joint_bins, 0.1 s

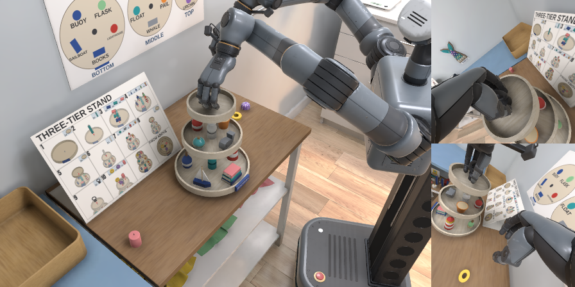R joints 102 75 -74 105 105 -64 15, 600 -127 304, 0 -1 -100, 77 64 0, 42, tips 17 18 124, 26 76 125, 6 76 125, -13 40 67. L joints 127 47 -104 91 102 -104 128, 602 122 296, 0 -1 -100, -33 -94 0, 27, tips 17 -25 124, 25 -67 124, 6 -69 125, -14 -62 121. Torso joints 542. Base. Camera 393 1018 970, 16 -72 -68, -98 -21 0

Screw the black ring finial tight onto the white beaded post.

128 128 128 129 127 128 129 111 128 128 128 128 128 128 128 128 128 128 128 128 131 132 124 134 126 135 120 69 128 128 128 128 129 128 128 128 128 128 129 128 129 128 128 128
